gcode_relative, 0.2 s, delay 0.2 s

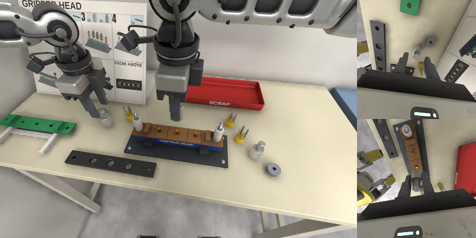R 366 8 996, 0 0 -100, 99 -14 0, 27. L 435 227 930, 0 0 -100, 99 -14 0, 42. Base. Head 1 49. Camera 118 1 1249, 65 1 -76, 1 -100 0

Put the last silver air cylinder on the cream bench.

T1 G91 G1 X-0.6 Y-36.1 Z6.5 A0.0 B0.0 C0.0 S0.9
T2 G91 G1 X-12.9 Y-28.5 Z13.3
